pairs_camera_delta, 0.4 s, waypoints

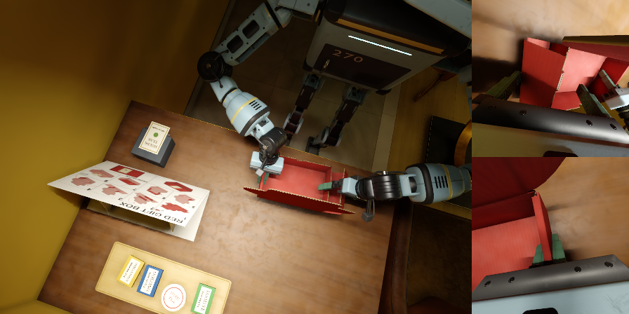R 97 88 1071, -11 68 73, -97 -22 6, 9. L 348 123 999, -40 18 90, -89 -32 -33, 110. Base. Camera 1074, 0 -29 -96

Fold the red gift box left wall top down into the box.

R: position x=+0 y=+1 z=+4 rotation rx=-0.6 ry=-0.1 rz=+0.0 grip=-9 | L: position x=-16 y=-12 z=-25 rotation rx=+3.6 ry=-14.7 rz=+4.6 | base forward=+0 left=+0 turn_left=+0.0
